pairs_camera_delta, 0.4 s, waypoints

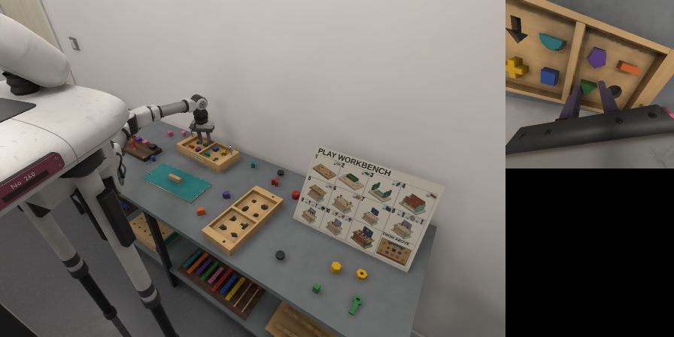R -252 -140 1470, 3 79 61, -99 -7 14, 33. Base. Camera 1651, -3 -80 -61

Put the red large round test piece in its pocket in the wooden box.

position x=+35 y=-36 z=-66 rotation rx=-0.4 ry=-14.0 rz=-10.7 grip=+13 | base forward=+0 left=+0 turn_left=+0.0
